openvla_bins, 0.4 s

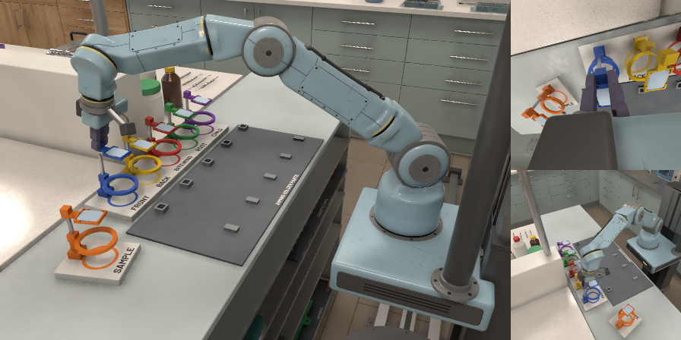R -342 -59 1031, -20 79 58, 40 -47 79, 15. Camera 1529, -2 -86 -51

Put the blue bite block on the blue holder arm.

127 139 132 128 128 128 0
